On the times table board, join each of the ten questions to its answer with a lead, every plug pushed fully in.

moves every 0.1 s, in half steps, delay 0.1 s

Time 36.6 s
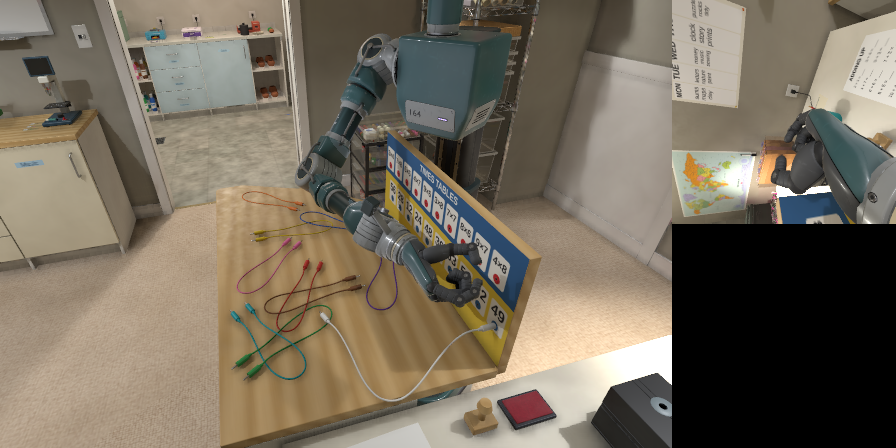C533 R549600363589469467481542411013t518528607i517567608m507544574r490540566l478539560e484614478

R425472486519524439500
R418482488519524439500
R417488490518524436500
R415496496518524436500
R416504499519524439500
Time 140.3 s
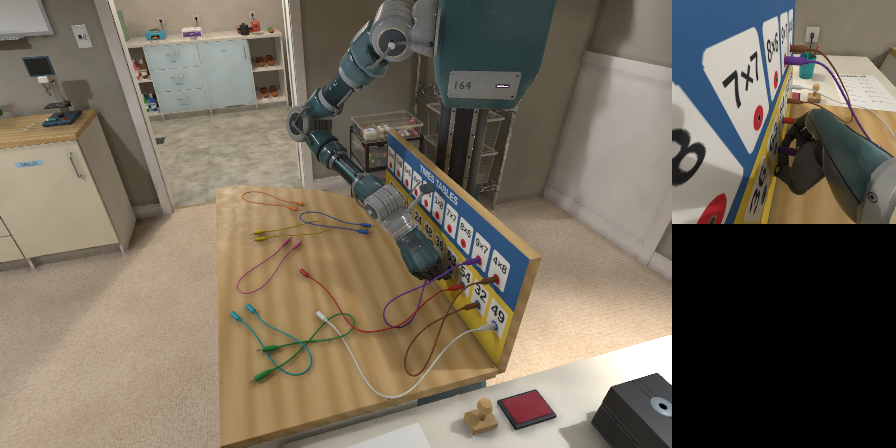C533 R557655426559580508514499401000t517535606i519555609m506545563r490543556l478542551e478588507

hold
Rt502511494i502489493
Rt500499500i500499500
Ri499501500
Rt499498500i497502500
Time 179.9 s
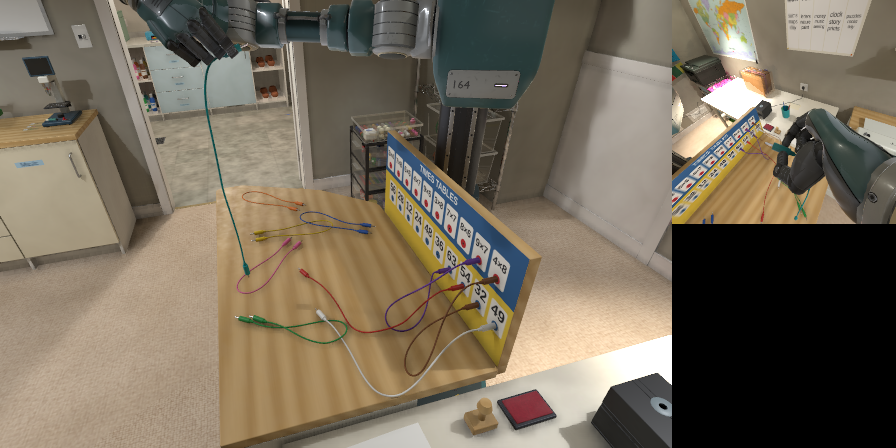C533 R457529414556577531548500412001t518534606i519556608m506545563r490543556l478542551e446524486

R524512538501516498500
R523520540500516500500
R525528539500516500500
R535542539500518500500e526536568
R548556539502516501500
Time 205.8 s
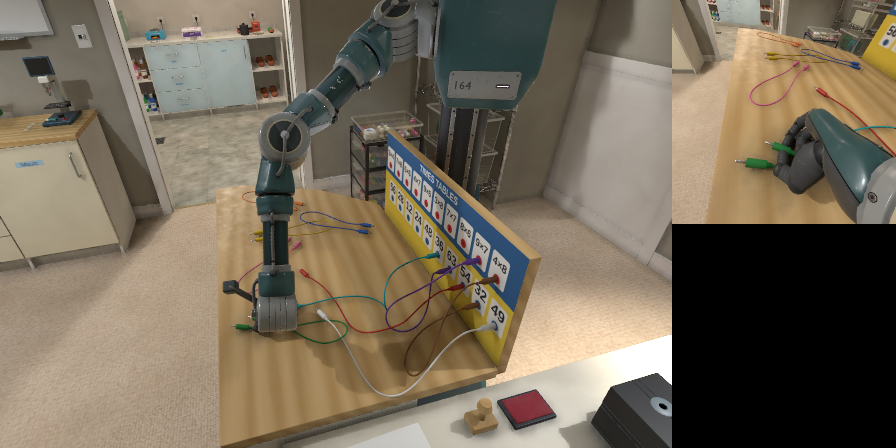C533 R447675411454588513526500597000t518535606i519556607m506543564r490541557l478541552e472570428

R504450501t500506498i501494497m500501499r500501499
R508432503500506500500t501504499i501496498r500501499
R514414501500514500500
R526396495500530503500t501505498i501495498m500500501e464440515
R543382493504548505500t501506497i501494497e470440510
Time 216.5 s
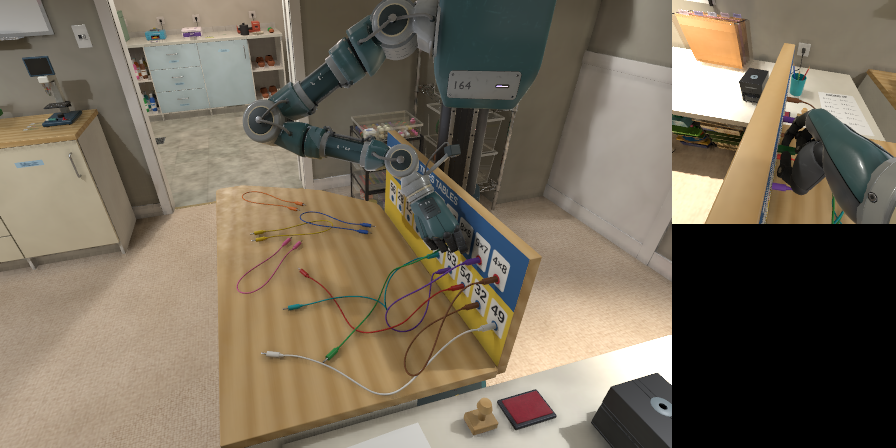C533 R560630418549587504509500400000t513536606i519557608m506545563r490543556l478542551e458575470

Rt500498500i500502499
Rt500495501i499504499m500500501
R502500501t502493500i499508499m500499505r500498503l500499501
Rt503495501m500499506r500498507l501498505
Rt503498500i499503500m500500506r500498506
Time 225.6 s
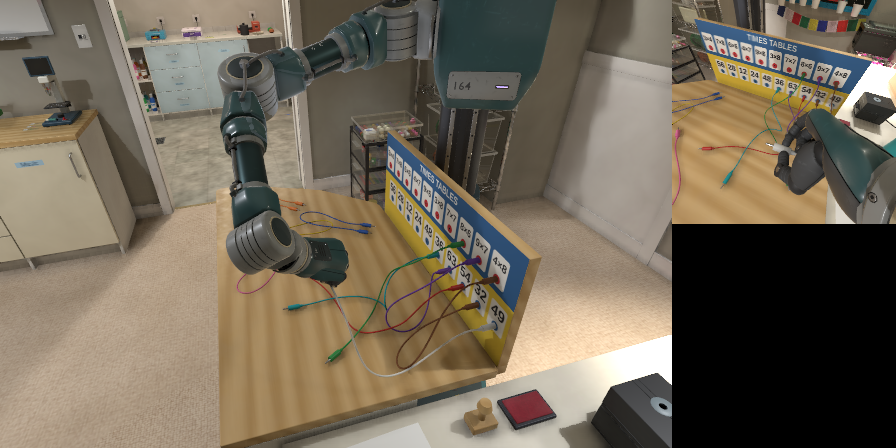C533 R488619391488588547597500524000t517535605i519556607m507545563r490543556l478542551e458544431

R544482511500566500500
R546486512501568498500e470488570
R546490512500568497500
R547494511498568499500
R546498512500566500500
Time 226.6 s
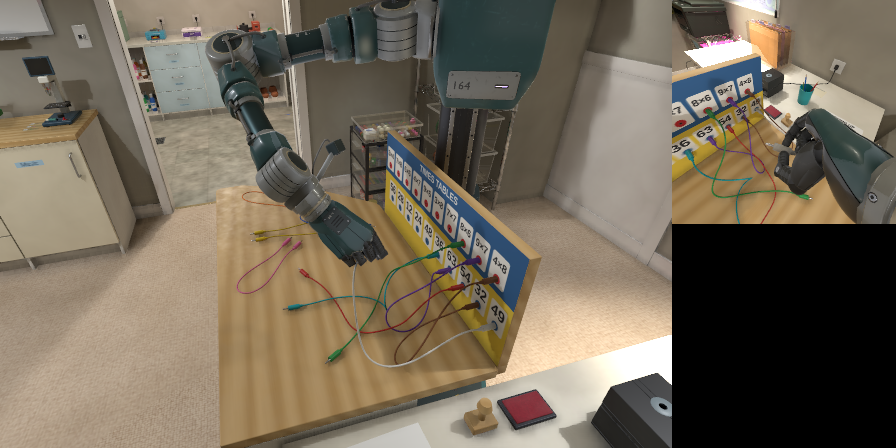C533 R512615395539587530558501419000t517535605i519556607m507545563r490543556l478542551e446539466

R531506509499544502500
R525504507500532500500t502508497i502492496
R518502503498520499500t501505499i501495498
Rt501504499i501496498
Rl501500501
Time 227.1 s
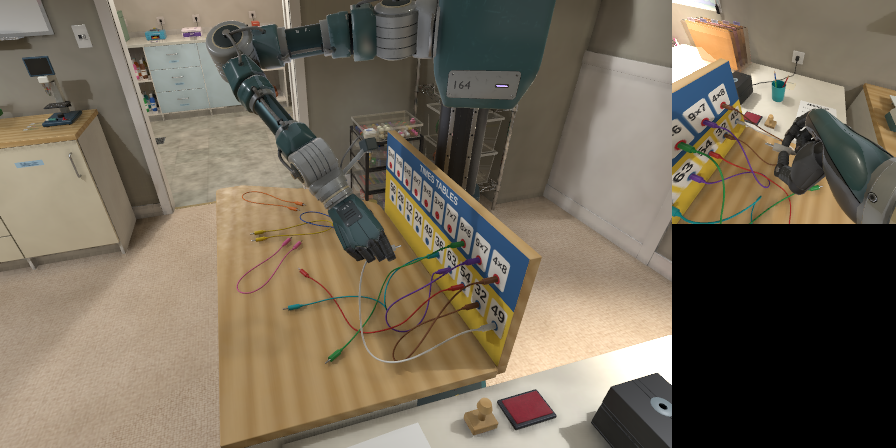C533 R519616396547587513527500404000t517535606i519556608m507545563r490543556l478542551e445536471

hold
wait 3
R506500502
hold
R506498502
hold
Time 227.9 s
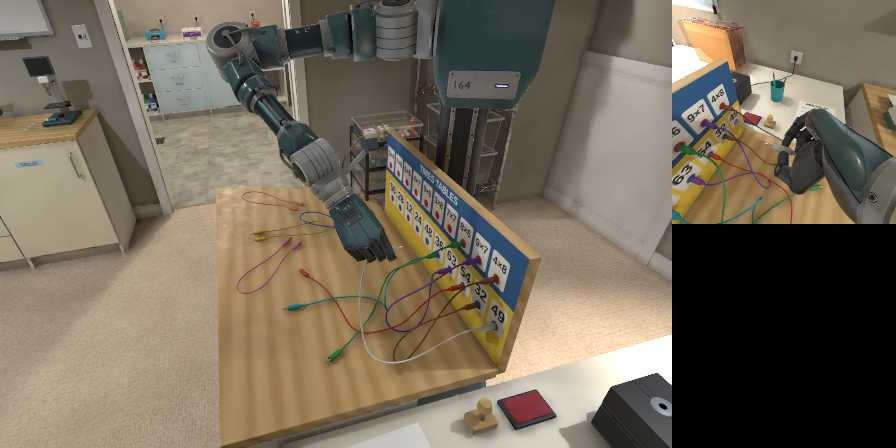C533 R519616396547587512526500403001t517535606i519556608m507545563r490543556l478542551e445536471

hold
hold
B492499501
B478497501
B462495501
R506496512500502500500 B452494500
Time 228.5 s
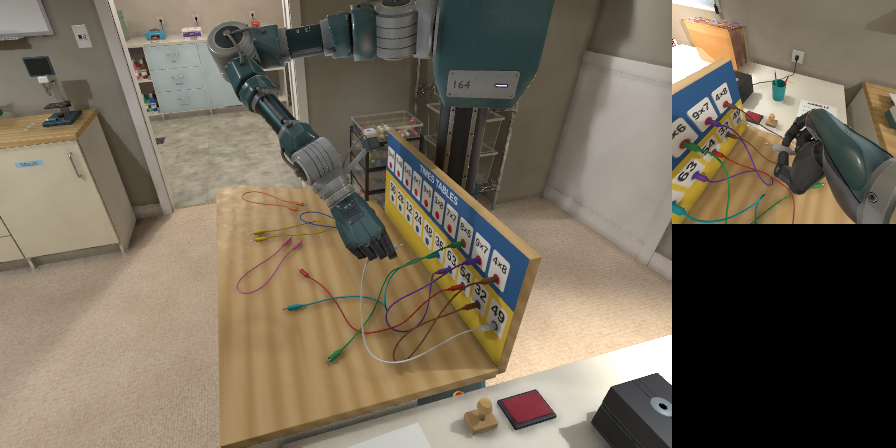C533 R520616400547587513526500404001t517535606i519556608m507545563r490543556l478542551e446536474

B449493500
B454494500
B466495501
B483498501
hold
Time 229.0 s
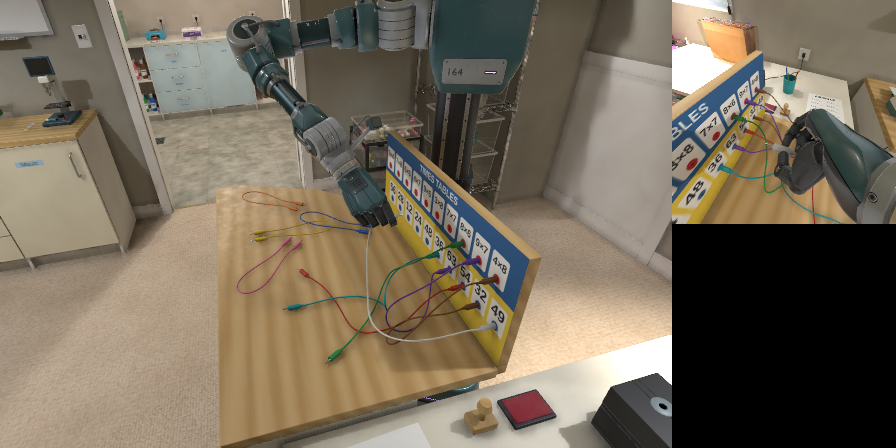C533 R523616425548587512526500403001t517535606i519556608m507545563r490543556l478542551e449536497

hold
hold
hold
hold
hold
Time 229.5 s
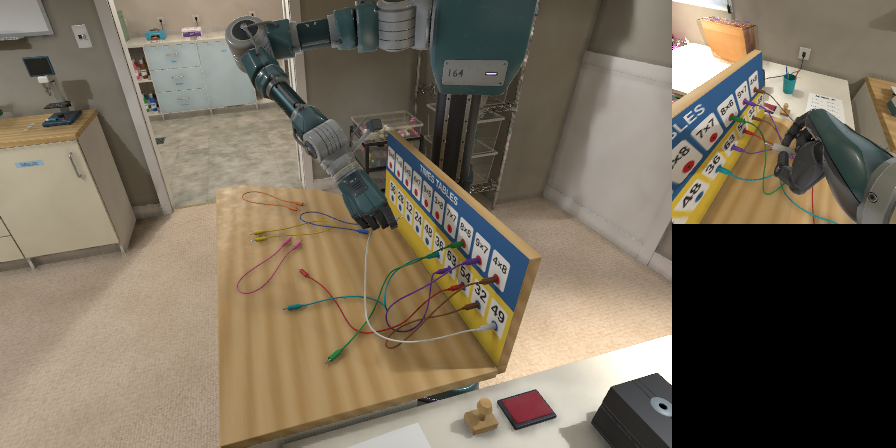C533 R523616423548587513526500403001t517535606i519556608m507545563r490543556l478542551e449536497

hold
hold
hold
hold
R518508506
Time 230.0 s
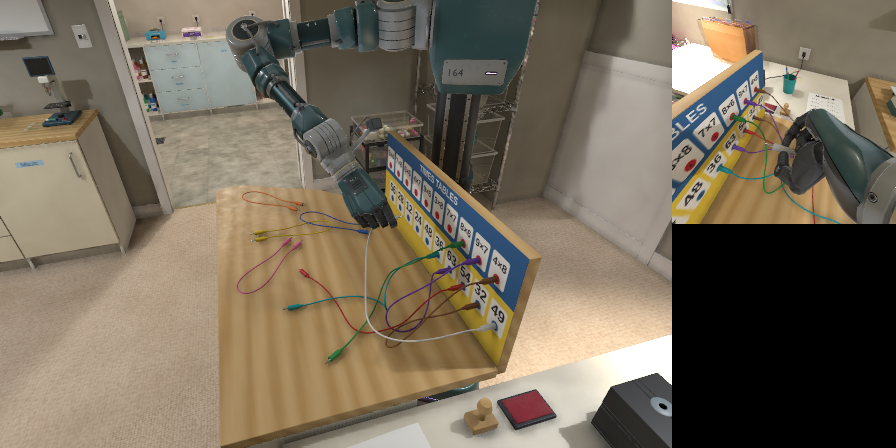C533 R523616423548587513526500403001t517535606i519556608m507545563r490543556l478542551e449536498

R531522509
R549536512
R561544516500502500500
R571544519
R571538519t501505497
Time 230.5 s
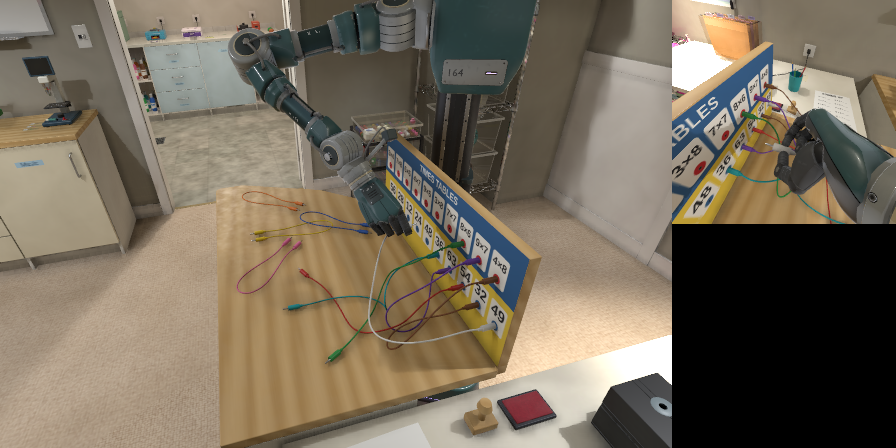C533 R533624426548587513525500403001t517535606i519556608m507545563r490543556l478542551e450543493

R564528516t501504498m500500501
R553518513499502502500
R538510509r500499500
R527504508
R514502505
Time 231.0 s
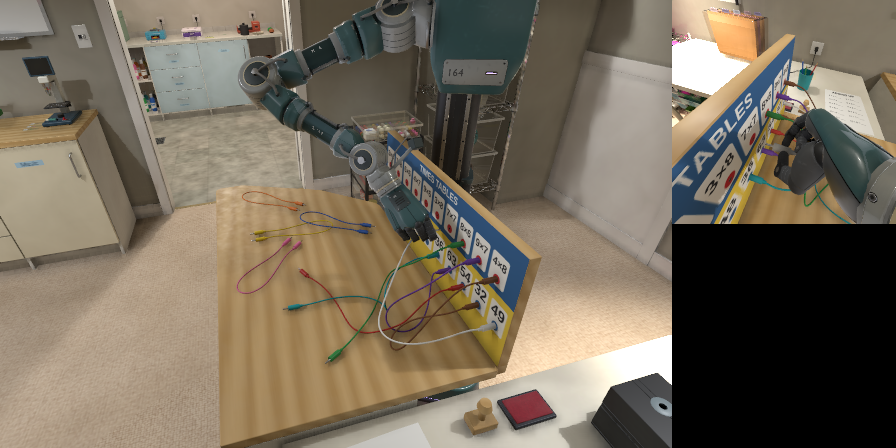C533 R546630429547587512524500403001t517535606i519556608m507545564r490543556l478542551e454557490

hold
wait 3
R502500501
R500500500
hold
hold
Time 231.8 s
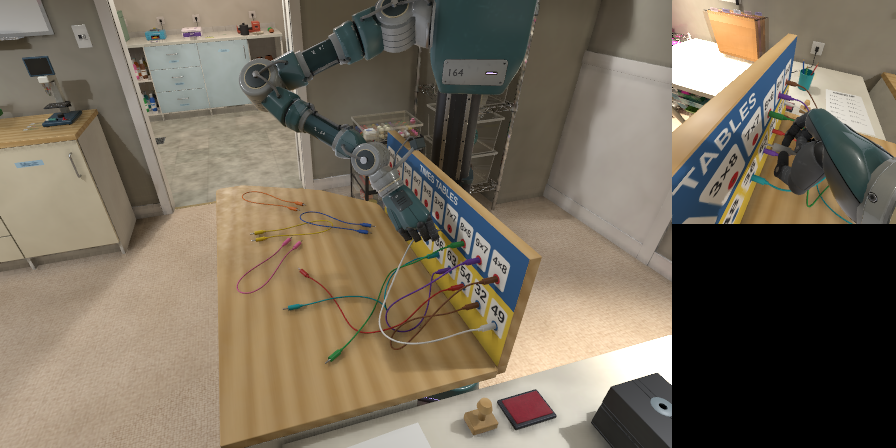C533 R547630430547587512524500403001t517535606i519556608m507545564r490542556l478542551e455558490

hold
R515500504
R525500504500502500500
R525500504
R516500505500502500500
R512500504
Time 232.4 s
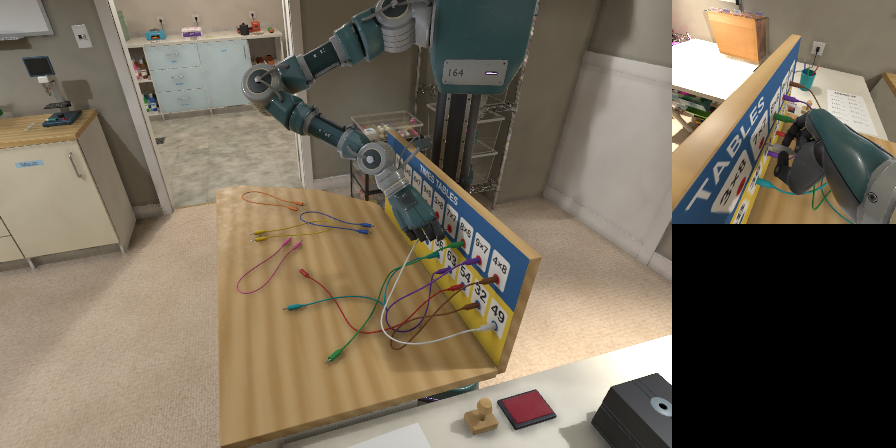C533 R550630430548587512524500403001t517535606i519556608m507545564r490542556l478542551e456561489

R512498504
R512498504
R512498504
hold
Rt501505498
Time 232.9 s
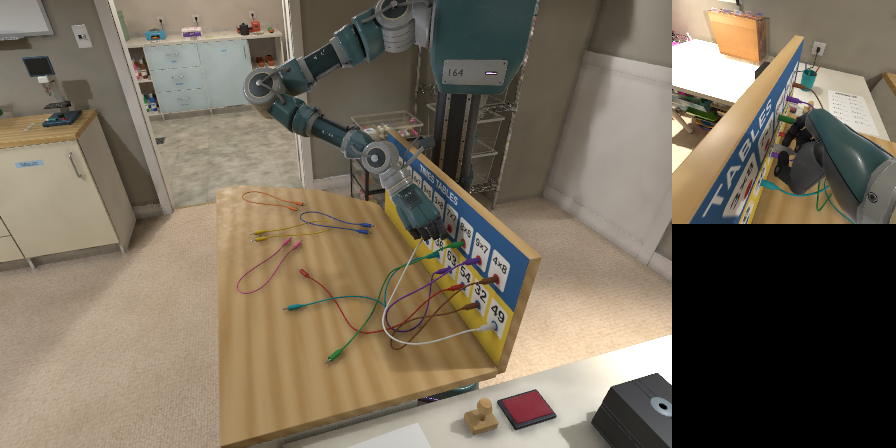C533 R552630431548587512523500403001t517535606i519556608m507545564r490542556l478542551e457563489

Rt502506497i501494497m500500499r500501500
Rt502507497
R506500505500502500500t502509495i502491495
R512500507500508500500t503516491i503485491m500500501
R521500509500514500500t504521487i504480486
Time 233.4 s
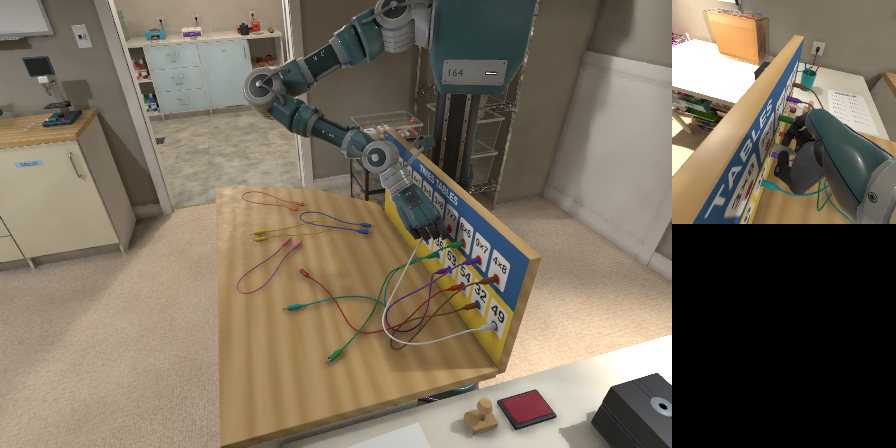C533 R552630431548587511522501402000t517535605i520556608m507545563r490543557l478542551e457563489

R527498511500518500500t504521487
R532498511498516499500m500500499
R533498510498512499500t505521487i505479485r500500499
R534498511498508499500
R533498510
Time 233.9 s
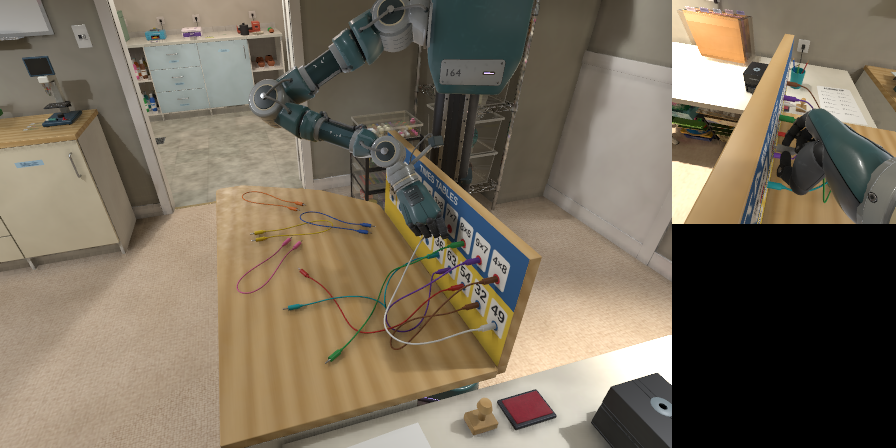C533 R555630432548587504509500400000t513536605i519556608m507545563r490543556l478542551e460570493

R527498511501502498500
R514496505501494498500
R500498500501486498500
R498498499
hold
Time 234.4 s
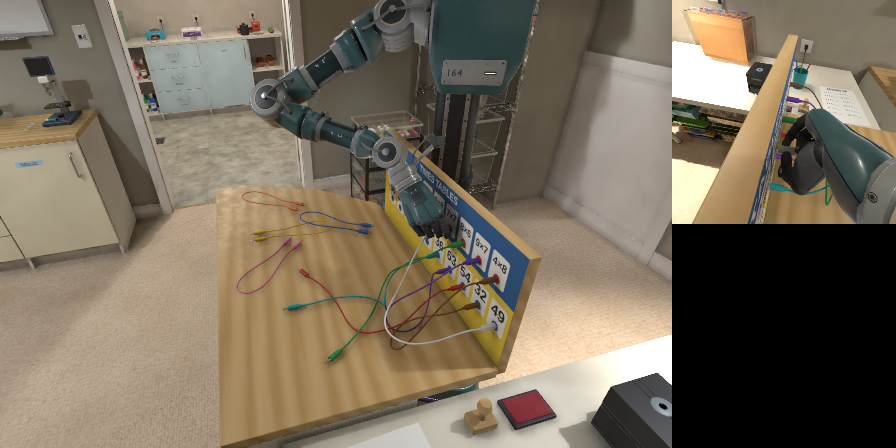C533 R556630432549587507513501401000t513536605i519555608m507545563r490543556l478542551e460569492

R503498502498498499500
hold
hold
R506498505500504500500
R510500507500508500500
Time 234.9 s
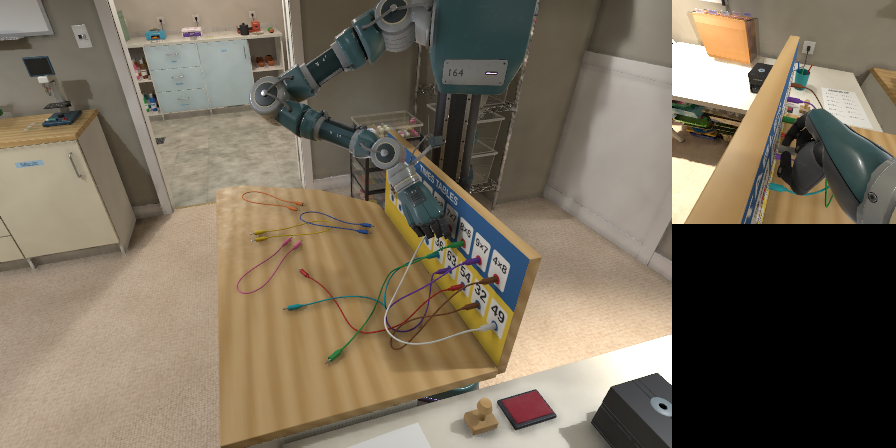C533 R555630432549587506513500401000t513536605i519556608m507545563r490543556l478542551e459568492

R516500509500508500500
R520498510500506500500e506510499
R523498513500504500500
R526498512
R526498512501500498500
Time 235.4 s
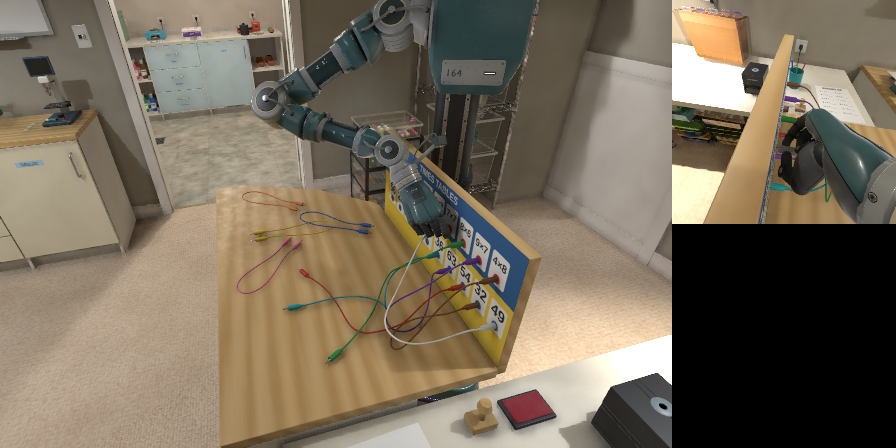C533 R556630432548588503507500400000t512537605i519556608m507545563r490543556l478542551e460571493

hold
R512498507501496498500
R497500500500494500500
R496500499
hold
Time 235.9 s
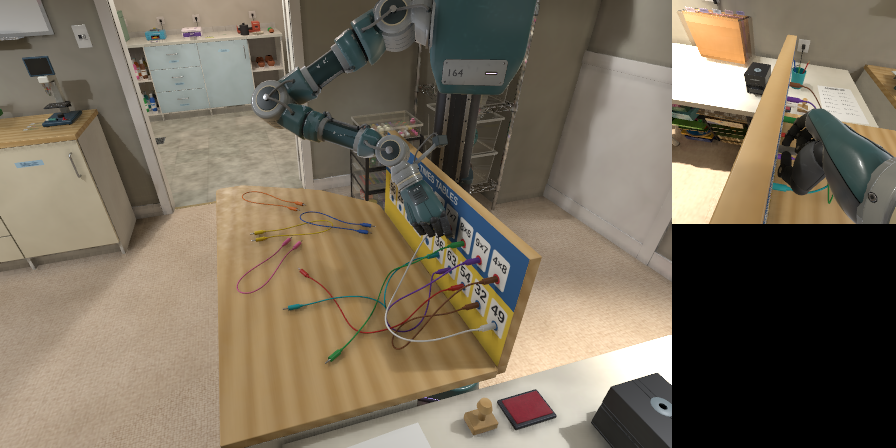C533 R557630432549587505509500400000t513536605i519556608m507545563r490543556l478542551e460570493

hold
Rt507521487l500500499
Rt506515492i503486491m500500502r500499502l500499501
Rt504503498i500499497m500499507r500496504l501498505
Rt504493501i499509500m500498508r500498508l500499505
Rt503492501i498511500m500500505r500499507l500499503
Rt502491502i499510501m500500502l500500502
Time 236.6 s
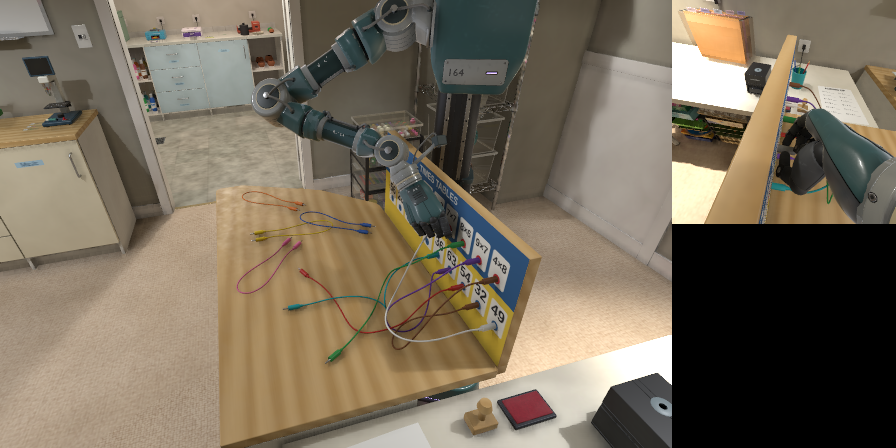C533 R556630432549587505509500400002t516534605i518559607m507543569r490540561l478540555e460570493

Rt500496500i499504500m500500504r500500503
Rt500499500i500499500l500500502
R500498500t500501500r500500502
R488488499t500501500i500499500m499501502
R470476493500502500500l501500501
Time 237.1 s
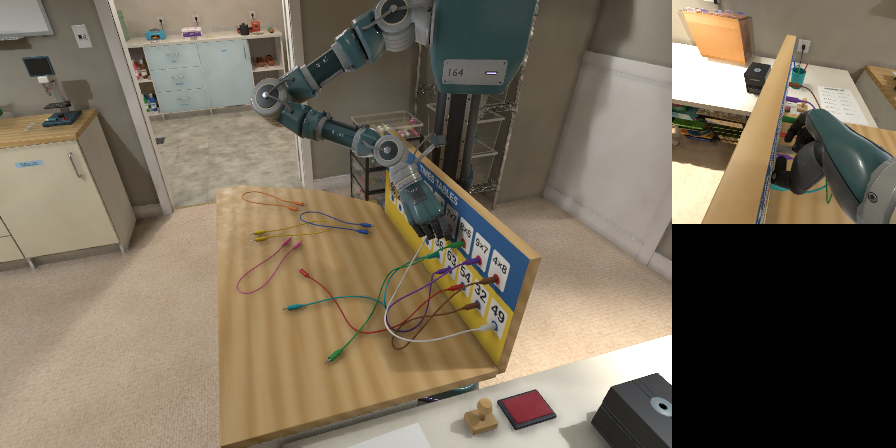C533 R556630432549587504509500400012t517527607i517566608m507543574r490540566l478540558e460569493

R448464483500508500500
R429460474500518500500r500500499
R418472463500536500500m500500499l500499501
R410490449500556500500
R410502444500568500500e500500520
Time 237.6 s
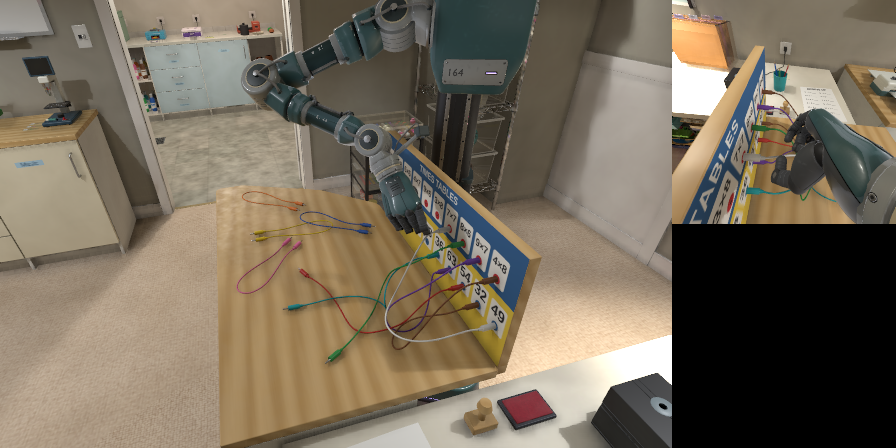C533 R541622426549587498495500400012t517528606i517566608m506544575r490540566l479540559e454559499

R411506442498570499500
R414508442498570499500
R418514445500570500500
R427520447499570502500
R433528449499570502500e528554463
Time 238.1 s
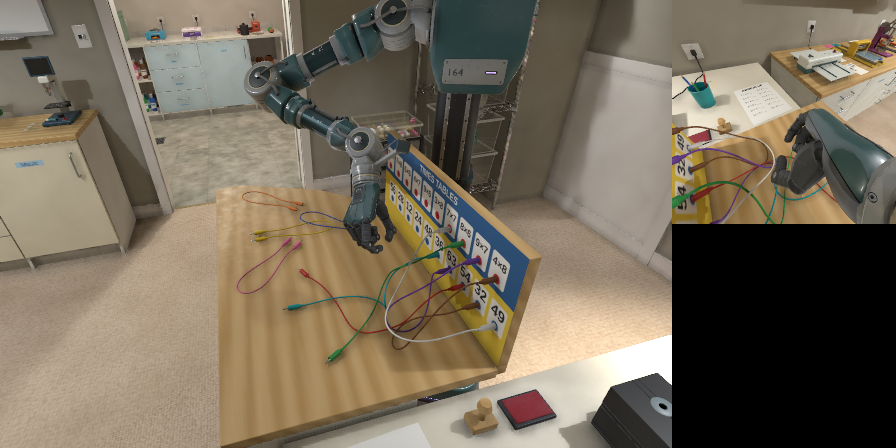C533 R517624410540587470439501421012t517528606i517566608m506543574r490540566l479539560e456563500

R444538452500572500500e536562452
R452546451500572500500
R462556454500570503500
R471566458500570503500
R483574459499570502500e584574433
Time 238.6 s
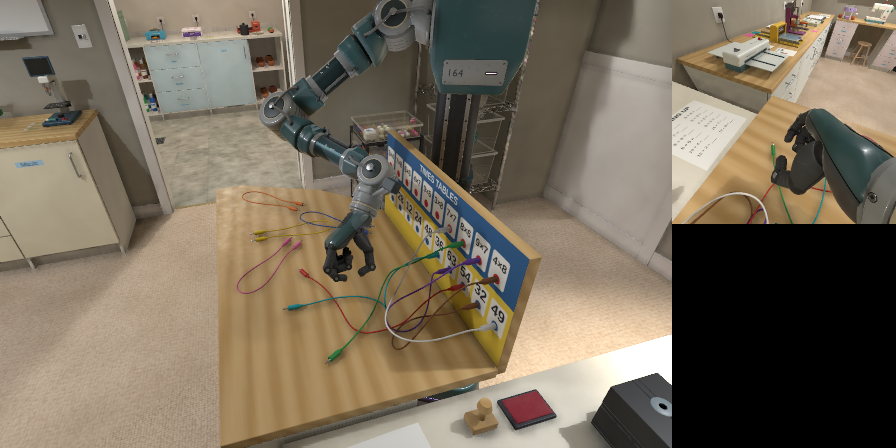C533 R501634396515587452404501471012t517528606i517566608m506543574r490540566l479539560e467579489

R489582462500570500500e594566426
R490586460502570501500e604558423
R493586462502570501500e611546421
R495574466499560502500
R498560473499546502500
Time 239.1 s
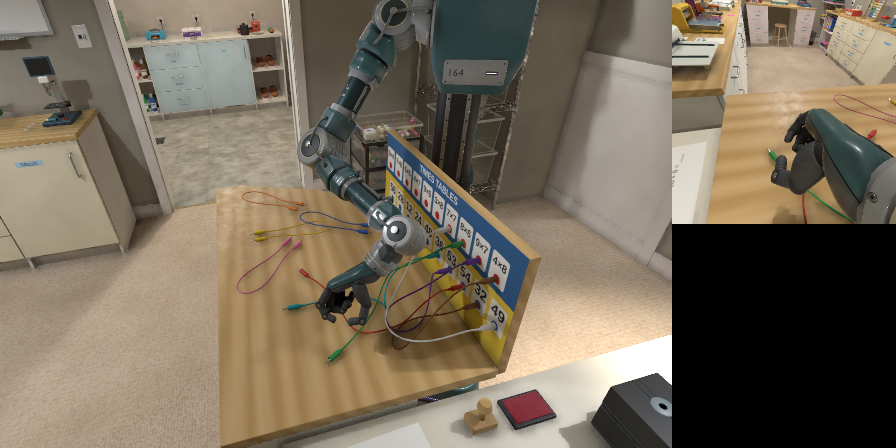C533 R495656386484587453406501533012t517528606i517566608m506543574r490540566l479539560e491595471

R499544482500532500500
R500530490500522500500
R501514496500512500500
R503504500
hold
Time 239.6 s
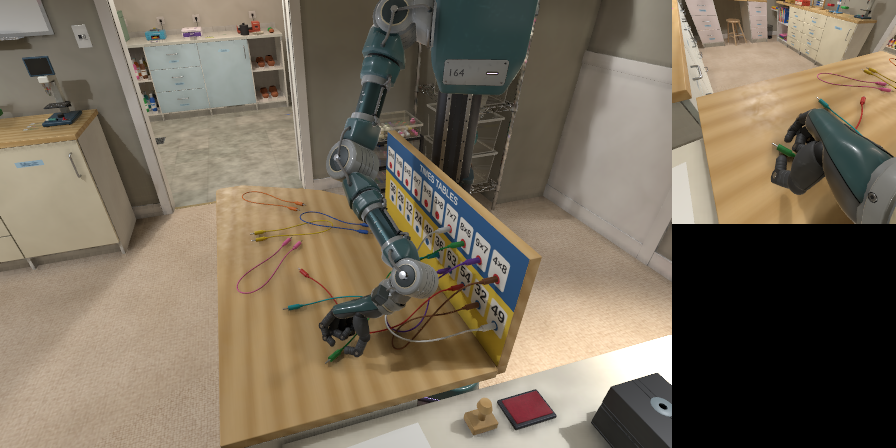C533 R493667382471586459418500557012t517528606i517566608m506543574r490540566l479539560e506597460

hold
R502500501
R496510509502496501500
R491520516502494501500
R491526516
R495526506
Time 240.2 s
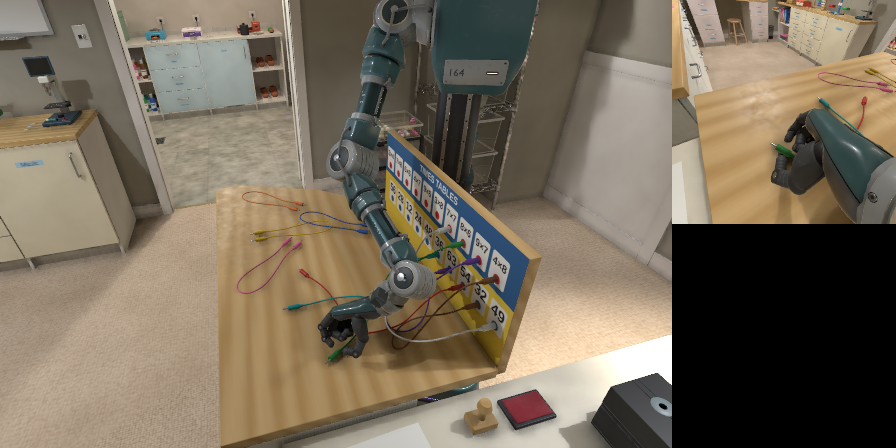C533 R492669383472587459417499556012t517528606i517566608m506543574r490540566l479539560e505598461

R500522503
R502518501
R502516501
R502512501t500503500i500497500
Rt500505500i501495500
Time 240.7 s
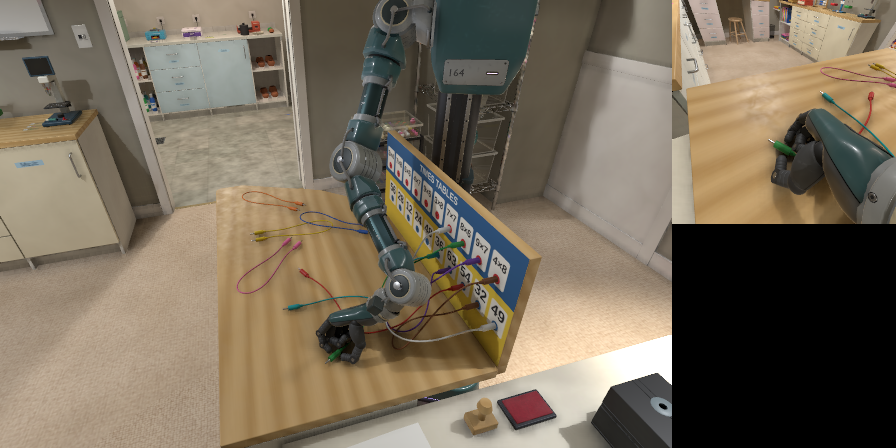C533 R491675384472587459417499555012t517528606i517566608m506543574r490540566l479539560e508598461

R502504501
R502506501i501495500
Ri500495500
Rt499501500
Rt499502500i500496500
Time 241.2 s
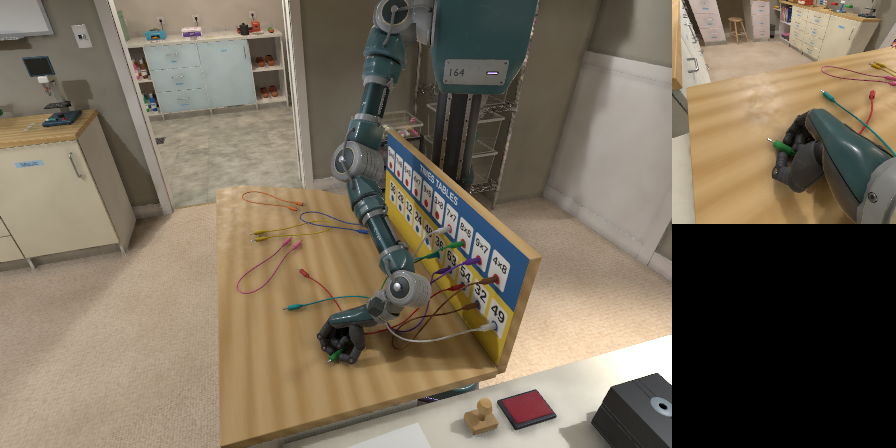C533 R491675384472587459417500555004t518533606i519560607m506543574r490540566l479539560e508598460

Rt499504501i500496501
R503506502t499500500i500500501
Rt500504498i501497498m500500499r500500499l500500499
Rt500508496i501493496m500500497r500500497l501500497
Rt500510496i501491496
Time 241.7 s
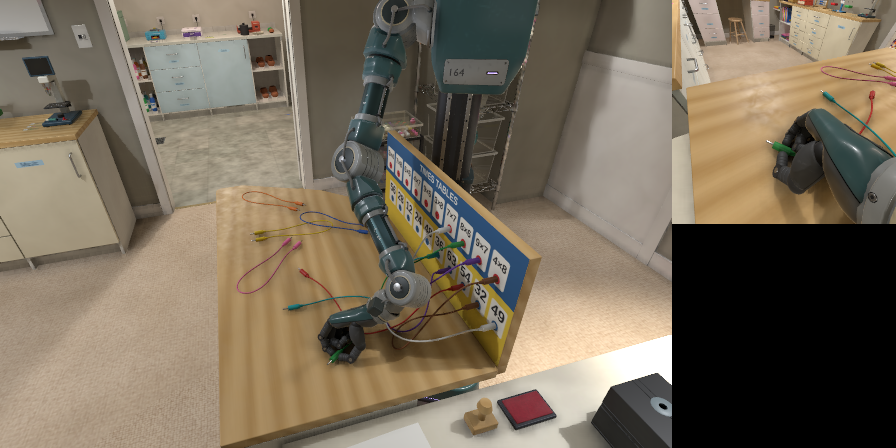C533 R491675384472587459417499555002t518534606i519558607m506543573r490540566l478539560e509598460

Rm500500497r500500497l501501497
Rm500500497r500500497
Rm500500497r500500497l500500498
Rm500500497r500500497l500500498
hold
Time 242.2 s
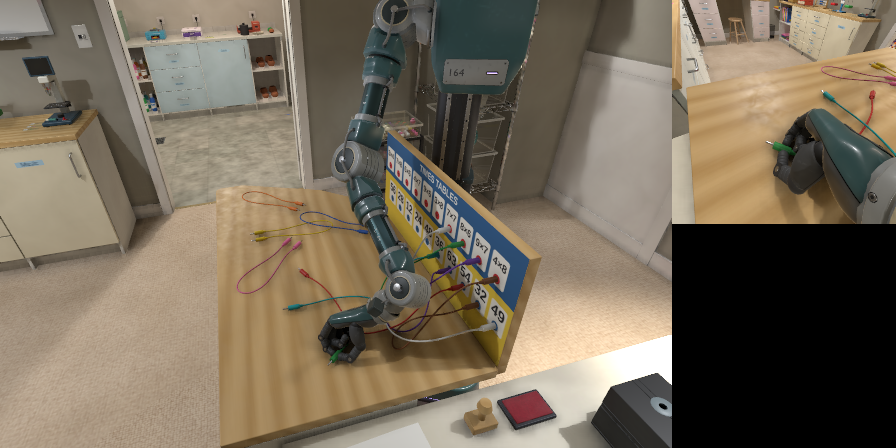C533 R491675384472587459417499555000t518535605i519557607m506543568r490540561l479540555e509598460

Rm500500497r500501497l500501498
hold
Rm500501497l500501498
Rr500501499
hold
R503494502
R502480504500498500500r499501499l500501499
R502458504t501507497i502493496
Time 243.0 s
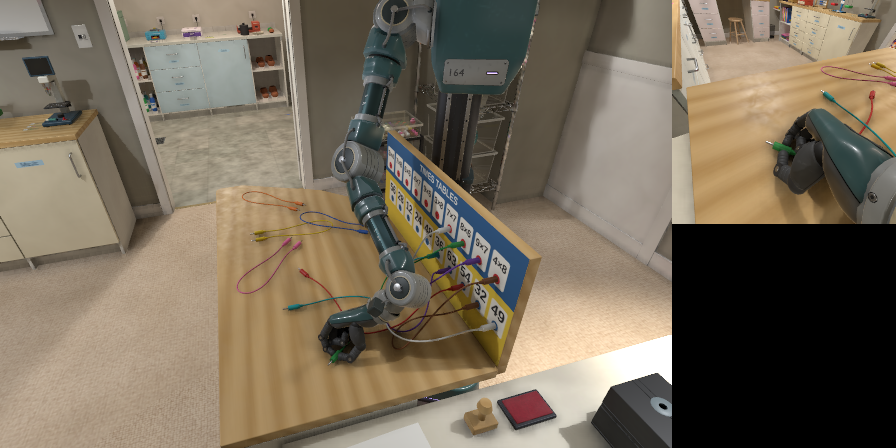C533 R492675384472587459417499555000t518535606i519557607m506544563r490541557l478541551e508598460

R501442508501494498500t501504499i501495498m500501499r500501499
R499430517505480496500t501503499i501496498m500501500
R498426529508466496500t501504498r500501500e417484553
R497428540512450497500t501506497i501494497
R498434549516440495500i501493496
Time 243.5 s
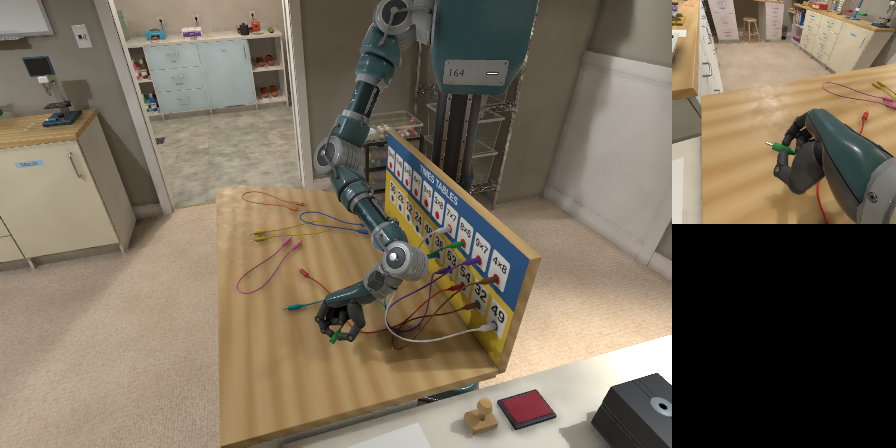C533 R491660387480588458410500544001t518535606i519557608m506545563r490543556l478542551e495597469

R500436553518436496500t501508497
R500436553518436499500t501509496i501492495
R503442552517436501500e415432559
R506448552514434501500e422424556
R512456554512434501500
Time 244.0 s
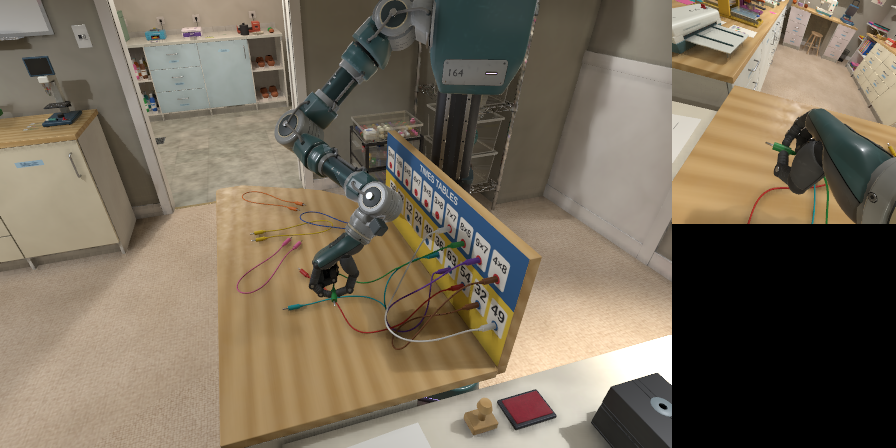C533 R492644400502595468401499490001t518535606i519556608m506545563r490543556l478542551e472585486

R519466557509434502500
R530476560504434501500
R537488561500434500500
R544498561495434496500t501507497
R550510563493434492500t502508496
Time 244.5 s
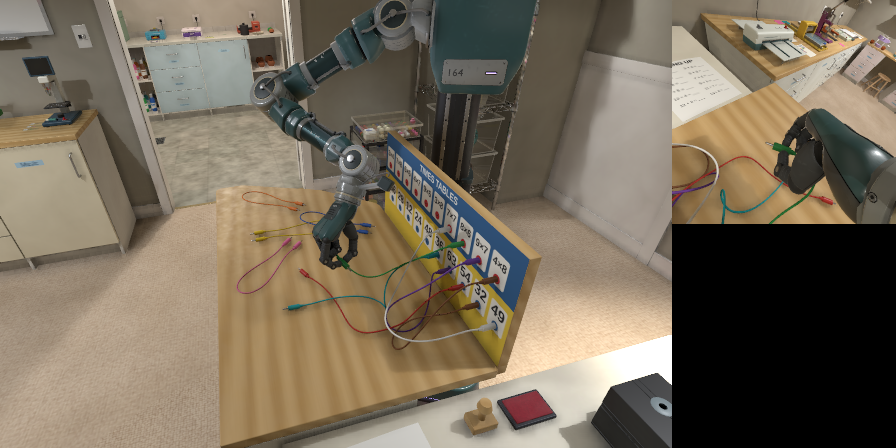C533 R497636415517596480424500436001t518535606i519556607m506545563r490543556l478542551e458567502

R557520564491436488500
R563530566492436484500
R570538566493436482500
R572544567496436479500
R575548567497438478500
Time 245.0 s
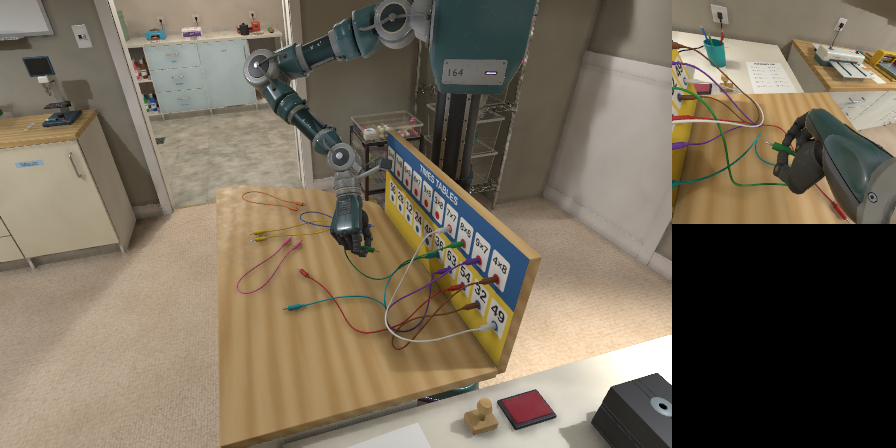C533 R513641432536593489472500404001t518535606i519556607m506545563r490543556l478542551e454556513

R573548566498438476500
R574542558500444480500
R570536550502454484500
R567528538503470490500
R559520528502484494500
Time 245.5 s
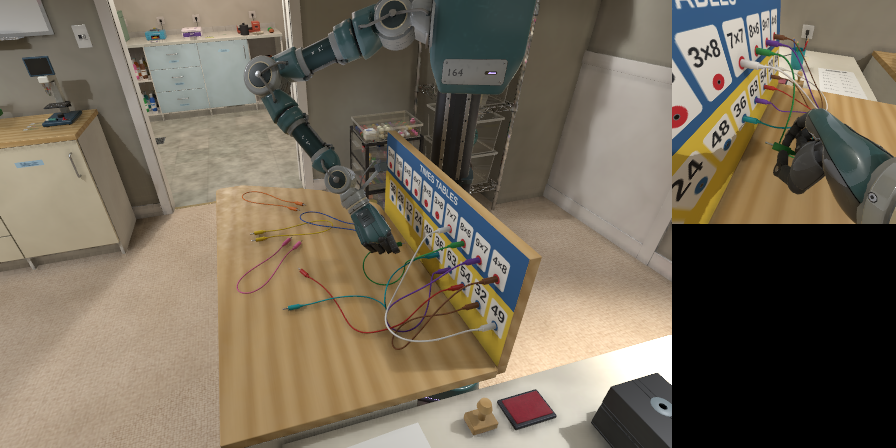C533 R532652449552584512522500403001t518535606i519556607m506545563r490543556l478542551e454559507

R544512518t501507497i502493496
R529506512500498500500t500504498i501496497m500500499
R516502505i501496498
Rm500499500
Rl500500501
